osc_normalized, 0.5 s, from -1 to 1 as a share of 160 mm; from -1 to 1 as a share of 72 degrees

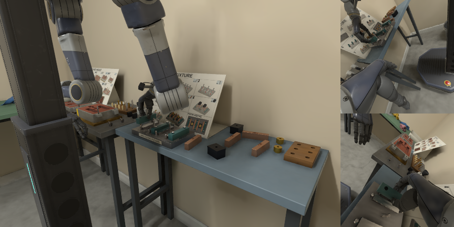R 353 127 896, 0 2 -100, -1 100 2, 18, tips 15 31 124, 23 64 125, 7 64 125, -10 43 56, -22 42 51. L 53 322 837, 0 0 -100, -70 71 0, 96, tips 15 12 123, 21 -106 124, 4 -106 125, -13 -107 122, -28 -104 102. Base. Camera -251 -640 1203, 68 67 -30, 69 -72 -4

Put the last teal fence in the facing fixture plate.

[-0.004, -0.003, -0.141, 0.000, 0.000, 0.000, 0.92, 0.000, 0.000, 0.000, 0.000, 0.000, 0.000, 0.000, 0.000, 0.000, 0.000, 0.000, 0.000, 0.000, 0.000, 0.000, 0.000, 0.000, 0.000, 0.000, 0.000, 0.000, -1.00, 0.000, 0.000, 0.000, 0.000, 0.000, 0.000, 0.000, 0.000, 0.000, 0.000, 0.000, 0.000, 0.000, 0.000, 0.000, 0.000, 0.000, 0.000]
